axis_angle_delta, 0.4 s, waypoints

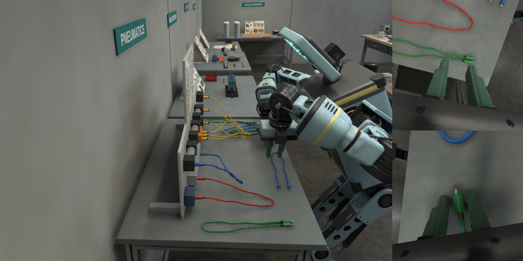R 312 -183 15, -12 30 -95, 92 40 1, 26. L 407 416 277, 2 -25 -97, -100 -5 -1, 26. Base. Camera 595 1331 761, 6 -91 -40, -100 -6 -2

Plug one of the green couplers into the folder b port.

right position: 0.2 -0.5 -0.1; rotation: -0.59 -0.76 -0.27 0.1
left position: 0.0 0.0 0.0
base: 0.0 0.0 0.0
